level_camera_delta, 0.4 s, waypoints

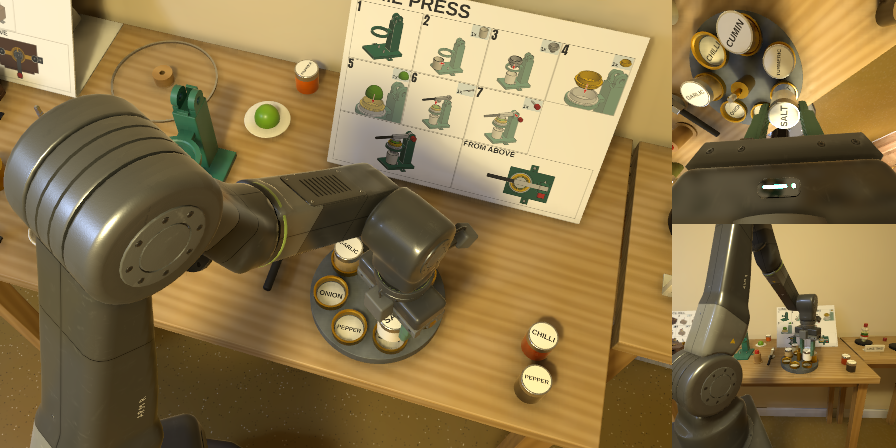R 76 862 350, -1 100 -1, 61 0 -79, 41. Base. Camera 957, 0 87 50, 100 0 0

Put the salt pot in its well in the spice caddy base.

R500507500500500500488 B500500500
